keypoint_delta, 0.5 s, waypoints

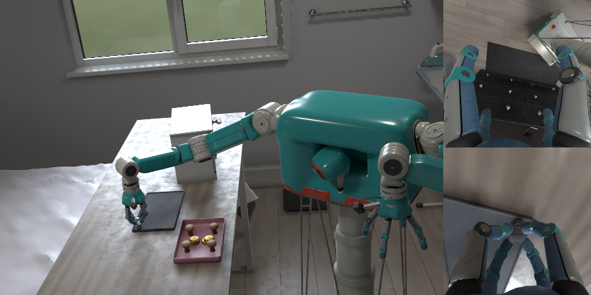R -418 1020 1699, 1 100 0, -83 0 56, 21, tips 0 -17 122, 17 0 122, 0 18 123, -18 0 123. L 341 793 1120, 2 100 -1, -82 2 58, 126, tips 0 73 123, 73 0 123, 0 -73 123, -73 0 123. Base. Camera 1065, -4 41 91, 99 11 0

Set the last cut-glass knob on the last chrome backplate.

R503447504486500508510500491t500505498i491499496m501489495r512499495 Lt500500500 B500500500
